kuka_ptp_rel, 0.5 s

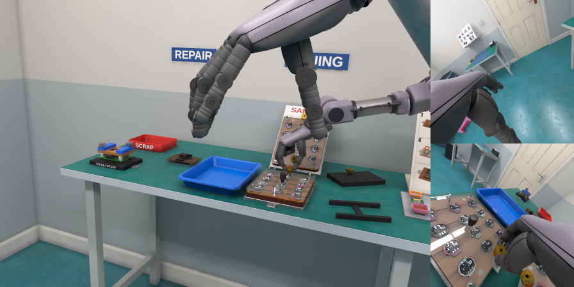R joints -11 41 90 38 -42 5, 422 -524 57, 0 0 -100, 100 -6 0, 16, tips 13 33 123, 22 64 125, 5 62 125, -12 43 56, -28 40 51. L joints 34 -2 107 -2 -103 -1, 579 257 347, 0 0 -100, -100 0 0, 96, tips 15 12 123, 26 -105 124, 5 -106 125, -16 -106 122, -40 -102 103. Torso joints 552. Base. Camera 604 625 421, 6 -97 -25, -100 -7 4

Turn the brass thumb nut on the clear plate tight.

R: PTP_REL {A1 0.93, A2 -5.33, A3 0.72, A4 -21.08, A5 -5.70, A6 26.82}
R: GRIP(0.0)
R: SET_thumb({thumb_x 1.7, thumb_y 4.2, thumb_z -4.2})
R: SET_index({index_x 0.0, index_y -2.0, index_z -1.0})
R: SET_middle({middle_x 0.0, middle_y -2.0, middle_z -1.0})
L: PTP_REL {A1 0.02, A2 -0.11, A3 -0.07, A4 -0.09, A5 0.06, A6 0.00}
